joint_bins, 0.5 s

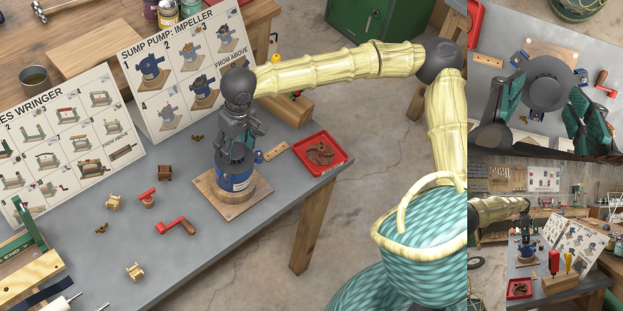R joints 110 33 83 108 107 88 -114, 672 -23 188, 0 0 -100, -13 99 0, 68. Torso joints 523. Base. Camera -73 480 1371, 49 -33 -80, -52 -85 3

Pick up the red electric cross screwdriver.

135 148 129 119 132 141 94 173 128 128 128 128
